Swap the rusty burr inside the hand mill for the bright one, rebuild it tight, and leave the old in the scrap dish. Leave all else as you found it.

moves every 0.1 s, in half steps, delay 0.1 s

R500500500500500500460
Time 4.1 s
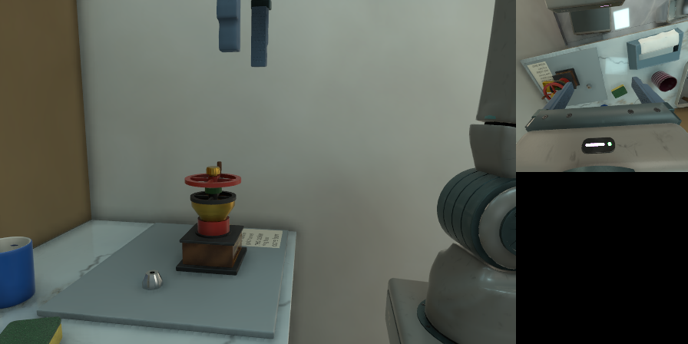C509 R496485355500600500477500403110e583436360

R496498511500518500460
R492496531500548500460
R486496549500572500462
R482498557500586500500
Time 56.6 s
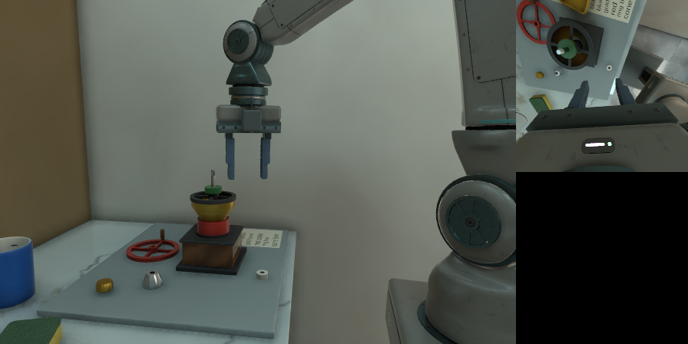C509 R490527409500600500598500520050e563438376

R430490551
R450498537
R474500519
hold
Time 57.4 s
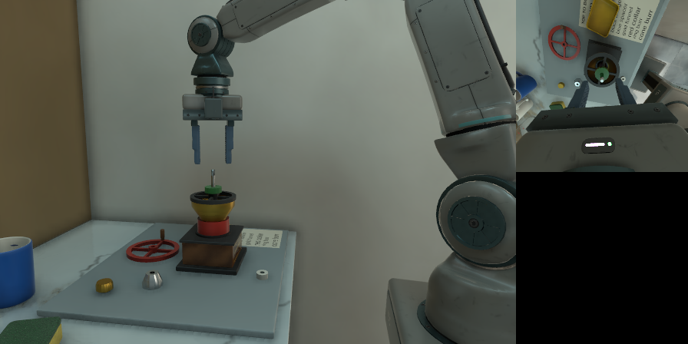C509 R477525419501600500598499520050e555442387

R501550502
R500562500
R500558500
R500538500
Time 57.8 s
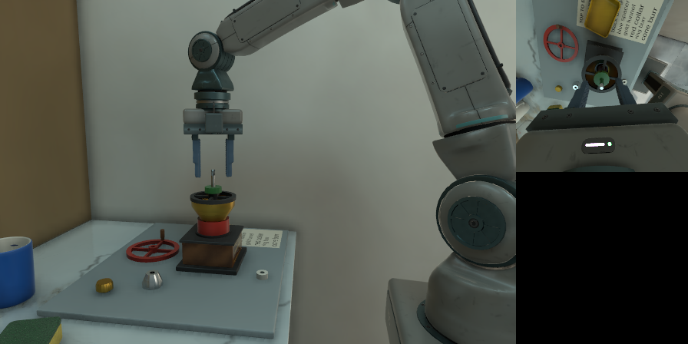C509 R477534419501600500598499520050e552444389

R500522500
hold
hold
hold
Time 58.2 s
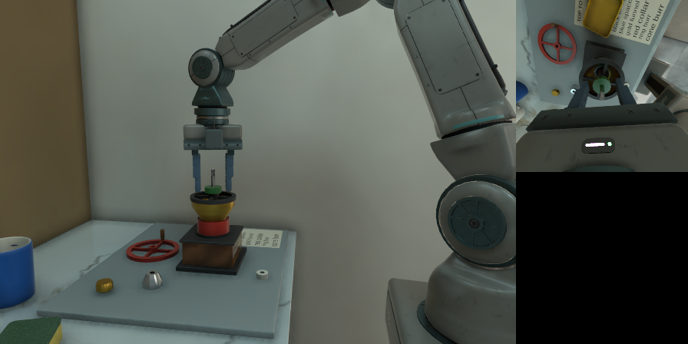C509 R477539419501600500598499520050e552444390

R500500500500500500460
R500500500500502500460
R500500500500502500460
R500500500500500500490
R500500500500498500490
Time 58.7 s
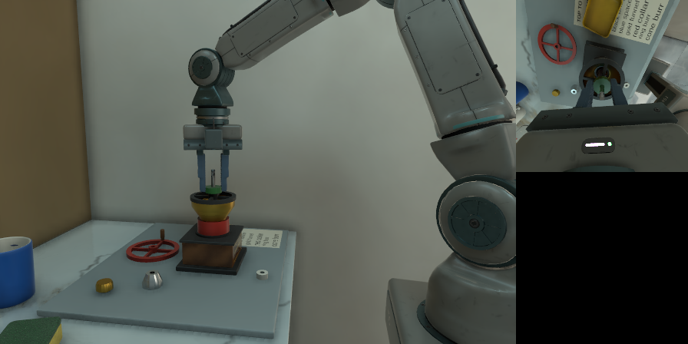C509 R477539419500600500598500519031e552444390

R500500500500500500490
hold
hold
hold
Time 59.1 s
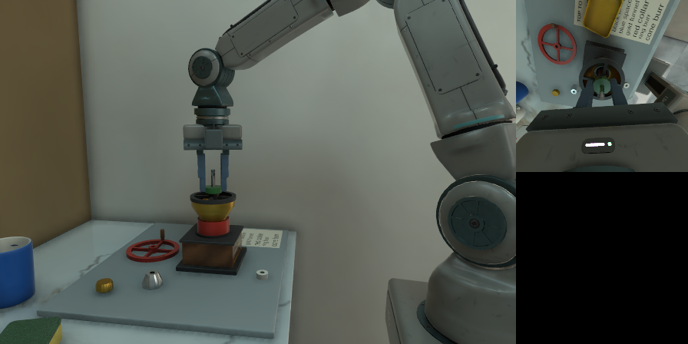C509 R477539419500600500598500519031e552444390

hold
R500472500
R500442500
R502406499
R499390496
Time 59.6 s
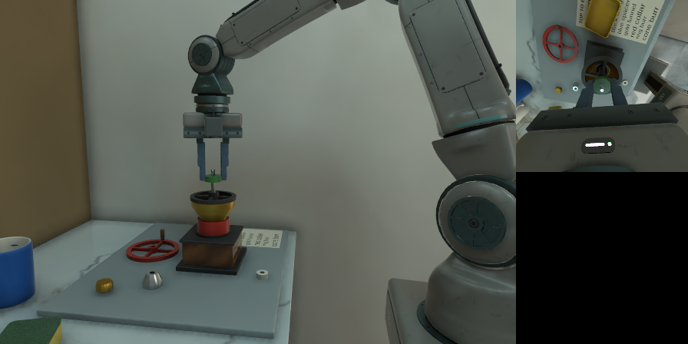C509 R477528419500600500598500519031e554443387

R491398474
R480426449
R466464416
R456496396
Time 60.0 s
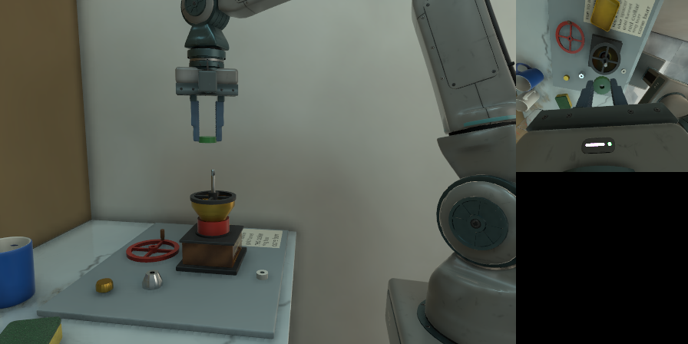C509 R473512409500600500598500519031e555441382

R451522384e479502491
R453542388
R460566403498500501500
R467590421
